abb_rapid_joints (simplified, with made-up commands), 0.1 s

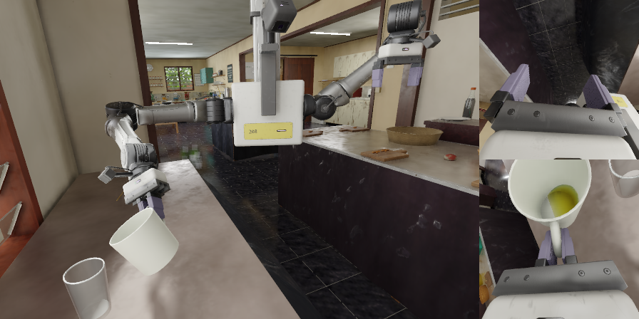R joints 95 61 -108 100 -101 28 54, 625 -310 165, 64 39 -67, 3 -87 -48, 12. L joints -1 127 25 116 133 -91 35, 353 358 443, 0 0 -100, 0 -100 0, 94. Torso joints 274. Base. Camera 1119 -77 445, -96 -5 -29, -4 100 -4
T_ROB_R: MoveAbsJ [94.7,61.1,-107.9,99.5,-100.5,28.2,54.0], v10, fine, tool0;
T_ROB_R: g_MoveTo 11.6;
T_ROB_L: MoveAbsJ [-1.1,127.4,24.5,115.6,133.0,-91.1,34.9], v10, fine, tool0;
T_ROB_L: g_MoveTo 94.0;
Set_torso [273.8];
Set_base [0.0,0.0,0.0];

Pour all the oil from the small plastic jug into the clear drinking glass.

T_ROB_R: MoveAbsJ [93.9,59.5,-106.5,96.3,-96.4,28.9,53.1], v150, fine, tool0;
T_ROB_R: g_MoveTo 0.1;
Set_base [0.0,-0.1,0.0];
